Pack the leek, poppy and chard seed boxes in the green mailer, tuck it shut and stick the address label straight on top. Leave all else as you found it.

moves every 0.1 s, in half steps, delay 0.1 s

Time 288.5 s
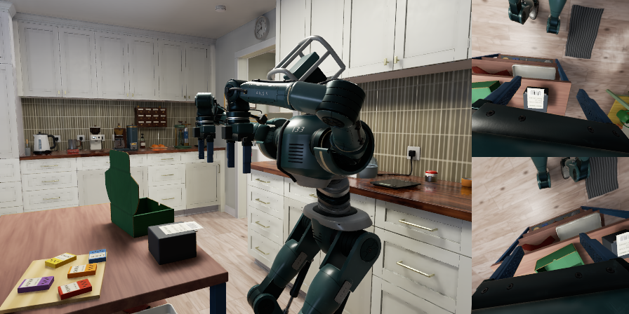C507 R471537545500600499537499407110e474493620 L502536473501600500537500407110e556492422

hold
R500506500 L500506500
R500518500e500518500 L500518500e500518500
R500532500e500534500 L500532500e500534500
R500532500e500536500 L500532500e500536500
R500520500e500522500 L500520500e500522500
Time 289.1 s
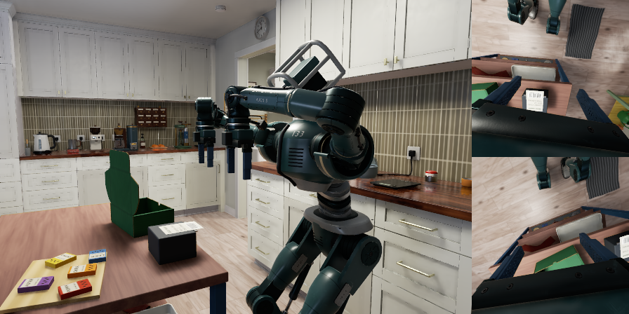C507 R471542545500600499537499407110e473499620 L502542473501600500537500407110e556498422

hold
hold
hold
hold
hold
B501498501
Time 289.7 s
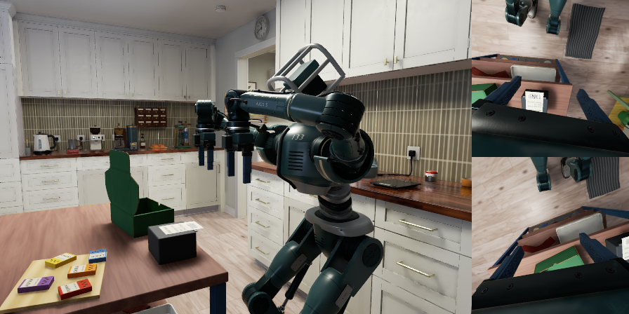C507 R471543545500600499537499407110e473500620 L502543473501600500537500407110e556499422

B503495501
B505491502
B507487504
B509483505
B511480506
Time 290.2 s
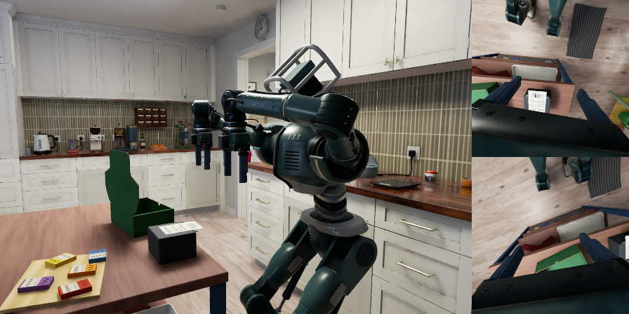C507 R466543548500600499538500408110e468500623 L498543476501600500538500407110e552499426

B512477507
B514474508
B516471509
B517469509
B518467510
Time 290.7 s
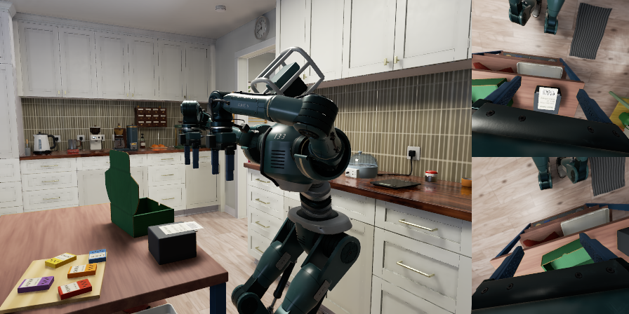C507 R453543556500600499541500409110e452500630 L487543484501600500541500409110e543499436

B519466510
B520464511
B520463511
B521462512
B521463511
